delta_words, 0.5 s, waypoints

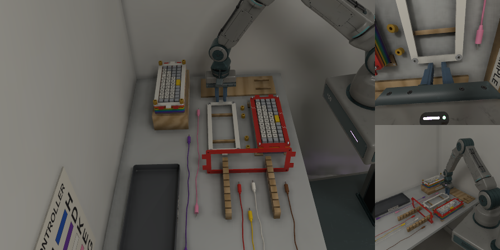R 66 953 1171, 0 100 1, -100 0 2, 17. Base. Camera 980, -5 68 73, 100 7 0

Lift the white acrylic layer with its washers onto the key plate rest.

R down 5 tipaway 0 close 17 B500500500
